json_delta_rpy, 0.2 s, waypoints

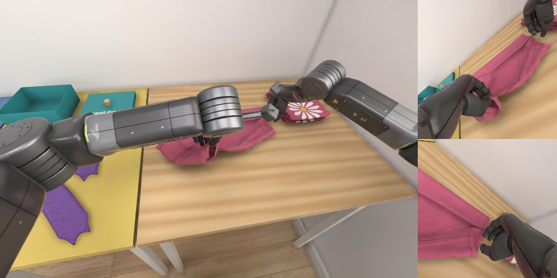R 610 -345 68, 0 0 -100, 100 -1 0, 14, tips 15 32 124, 21 61 125, 4 61 125, -12 62 122, -28 64 109. L 492 -98 95, 0 0 -100, -100 0 0, 0, tips 15 -51 120, 22 -59 125, 4 -55 124, -12 -53 122, -28 -55 109. Base. Camera 165 -18 476, 66 -14 -73, -18 -98 3

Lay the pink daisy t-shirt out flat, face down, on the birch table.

{"right": {"position": {"x": 0.0, "y": 0.1, "z": 0.0}, "grip": 0.14, "thumb": {"thumb_x": 0.1, "thumb_y": -0.2, "thumb_z": -0.7}, "index": {"index_x": 0.0, "index_y": 0.2, "index_z": 0.1}, "middle": {"middle_x": 0.0, "middle_y": -0.4, "middle_z": -0.3}, "ring": {"ring_x": 0.0, "ring_y": -0.4, "ring_z": 0.0}, "little": {"little_x": 0.9, "little_y": 0.6, "little_z": 0.0}}, "left": {"position": {"x": 12.9, "y": -0.3, "z": 6.8}, "rotation": {"roll": 0.0, "pitch": 0.1, "yaw": -0.1}, "thumb": {"thumb_x": 3.8, "thumb_y": -20.4, "thumb_z": -11.9}, "index": {"index_x": -1.8, "index_y": 19.2, "index_z": -8.0}, "middle": {"middle_x": 0.7, "middle_y": 5.5, "middle_z": -2.3}, "ring": {"ring_x": 0.0, "ring_y": -0.6, "ring_z": 0.0}}, "base": {"forward": 0.0, "left": -0.1, "turn_left": 0.0}}
